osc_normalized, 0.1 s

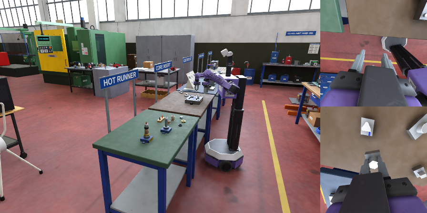R 395 -372 90, 0 1 -100, 98 17 0, 26. L 350 332 232, 0 0 -100, -41 -91 0, 50. Base. Camera 631 2432 763, 10 -94 -32, -99 -11 0

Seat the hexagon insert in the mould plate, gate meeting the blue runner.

[0.034, 0.125, 0.032, -0.010, -0.008, 0.301, 1.00, 0.000, 0.000, 0.000, 0.000, 0.000, 0.000, -0.07, 0.000, 0.000, 0.000]
